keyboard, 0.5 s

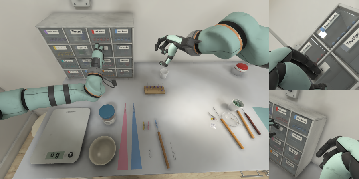R 85 232 351, -52 85 10, -17 -22 96, 35, tips 13 7 93, 13 72 94, 5 37 62. L -150 291 475, -3 27 96, 0 96 -27, 19, tips 13 -24 104, 18 -55 105, 3 -55 105. Camera 483, 1 76 65, 100 -1 0

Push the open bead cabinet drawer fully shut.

L> w7 x1
